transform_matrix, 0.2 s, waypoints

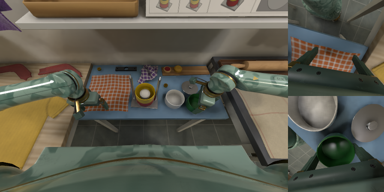R 375 -287 32, 0 0 -100, 92 -40 0, 101. L 345 249 46, -1 0 -100, -5 100 0, 110. Base. Camera 161 -1 504, 48 0 -88, -1 -100 0
right matrix: 0.402 0.915 0.005 0.375 0.915 -0.402 0.001 -0.287 0.003 0.004 -1.000 0.032; gripper: 0.101
left matrix: -0.999 -0.049 -0.005 0.345 -0.049 0.999 0.001 0.249 0.005 0.002 -1.000 0.046; gripper: 0.110
base: 0.000 0.000 0.000

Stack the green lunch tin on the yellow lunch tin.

right matrix: 0.396 0.918 0.005 0.375 0.918 -0.396 0.002 -0.287 0.003 0.004 -1.000 0.047; gripper: 0.097
base: 0.000 0.000 0.001
